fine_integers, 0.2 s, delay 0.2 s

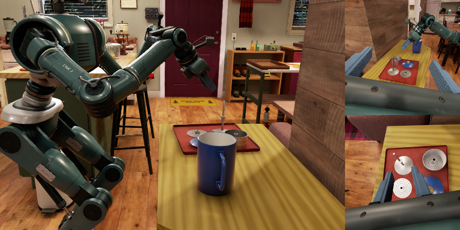R 586 -152 195, 56 33 -76, 41 -91 -9, 34. L 435 184 340, 43 -90 -7, -89 -40 -24, 110. Base. Camera 502 -1143 399, -4 95 -30, 100 4 1
58606,-15153,19466,-26984,-5340,-9660,3443,43483,18386,33992,15068,-12375,16412,11000,0,0,0

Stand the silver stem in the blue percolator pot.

63805,-10157,17028,-29564,-3682,-7477,3443,43483,18413,33985,15054,-12372,16412,11000,3,0,0
